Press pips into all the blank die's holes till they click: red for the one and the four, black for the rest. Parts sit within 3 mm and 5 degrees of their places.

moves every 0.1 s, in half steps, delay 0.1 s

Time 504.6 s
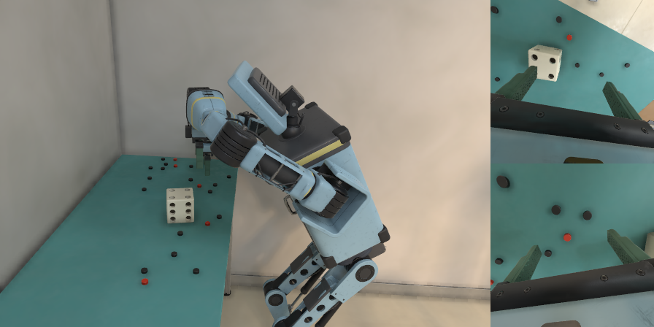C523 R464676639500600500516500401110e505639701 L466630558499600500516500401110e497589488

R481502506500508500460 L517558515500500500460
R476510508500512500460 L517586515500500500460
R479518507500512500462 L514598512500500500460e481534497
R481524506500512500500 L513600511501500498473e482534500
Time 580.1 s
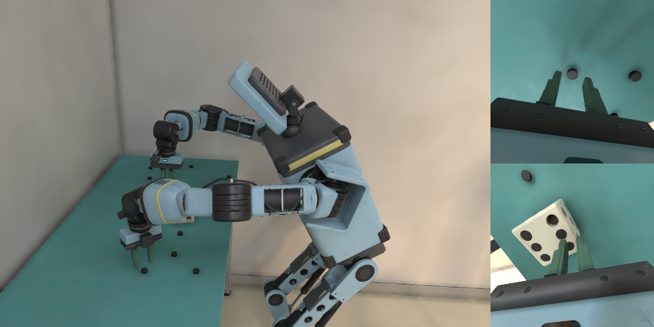C523 R431665579500600500400500507029e467617647 L432690493500600500578500563036e498615459

R426474546
R423488547
R429500545
R438510540
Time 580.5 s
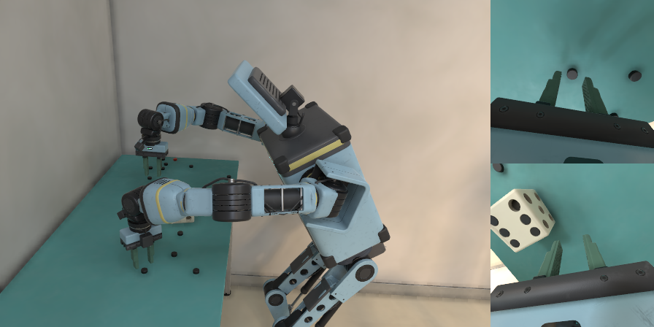C523 R414662590500600499400500506036e466616646 L432690493500600500578500563036e499615459

R454512531
R471510517
R488506507
R497502501
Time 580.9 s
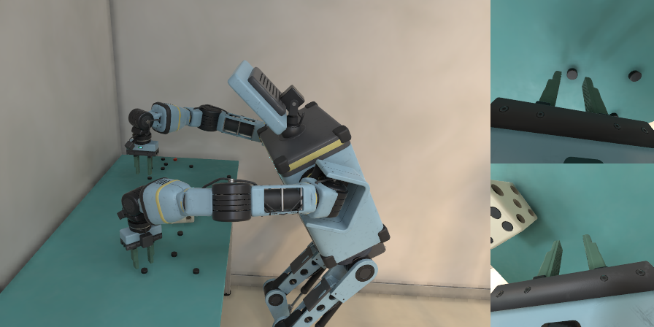C523 R407664595500600500400500506036e466618644 L432690493500600500578500563036e499615459

hold
hold
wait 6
L503516499
L503530499
